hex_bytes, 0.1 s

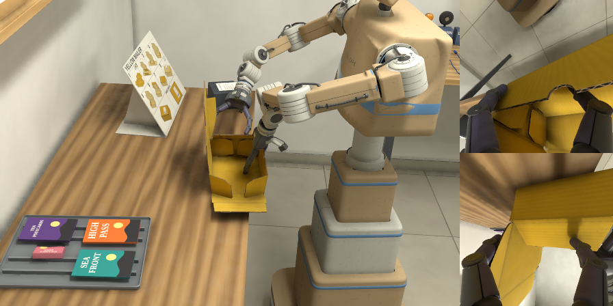R 24 932 1840, -30 54 -79, 94 5 -33, 114, tips 0 -65 146, 0 66 146. L 117 1019 1771, -18 94 31, -50 18 -85, 103, tips 0 62 145, 0 -58 147. Base. Camera 1048, 2 49 87, 100 -3 0

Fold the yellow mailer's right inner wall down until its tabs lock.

82D81E86385F82E83E3A48008008008007ED80A8008008008008008004C8800800800800800800800800800
